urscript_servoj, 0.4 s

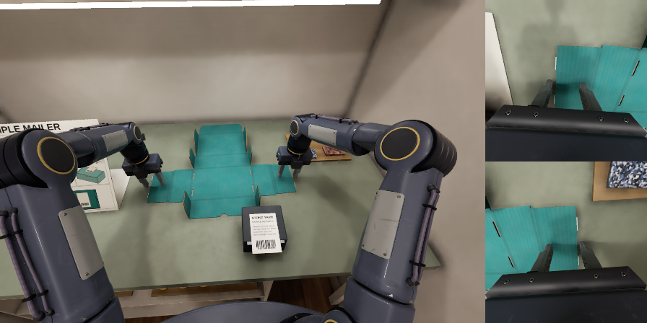R joints 10 47 16 75 -30 62 15, 574 -209 883, 0 9 -100, 2 -100 -9, 50. L joints 3 44 -8 75 -11 59 -2, 565 279 884, 0 -9 -100, 2 -100 9, 50. Torso joints 491. Base. Head -4 46. Camera 54 -5 1506, 69 -5 -72, -7 -100 0
servoj([0.1696, 0.8262, 0.2759, 1.3094, -0.5257, 1.0886, 0.2650]) # right
rq_move(140) # right
servoj([0.0520, 0.7661, -0.1406, 1.3086, -0.1876, 1.0356, -0.0394]) # left
rq_move(140) # left
set_torso([0.491])
set_base([0.000, 0.000, 0.0000])
set_head([-0.0682, 0.8033])

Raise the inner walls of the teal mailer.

servoj([0.1553, 0.8430, 0.2693, 1.3169, -0.5300, 1.0675, 0.2851]) # right
servoj([0.0407, 0.7840, -0.1411, 1.3182, -0.1885, 1.0111, -0.0218]) # left
set_base([0.000, 0.000, 0.0002])
